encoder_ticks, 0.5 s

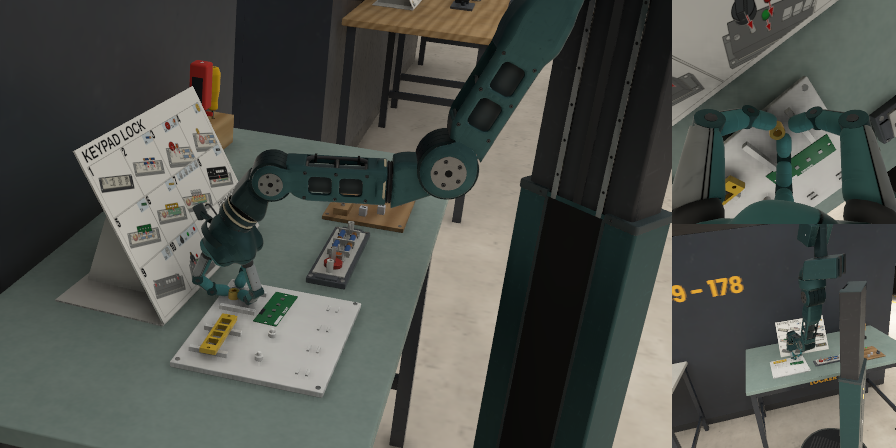R joints 42 15 72 -4 -53 164, 373 -324 13, -22 -13 -97, -86 50 13, 18, tips 0 -18 136, 13 7 134, -16 9 137. Torso joints 817. Base. Camera 1160 766 744, -62 -68 -40, -76 64 9
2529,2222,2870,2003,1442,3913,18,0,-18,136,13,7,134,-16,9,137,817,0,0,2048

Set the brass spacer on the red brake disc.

2529,2229,2861,2002,1446,3914,22,0,-21,137,15,9,134,-18,11,137,817,0,0,2048
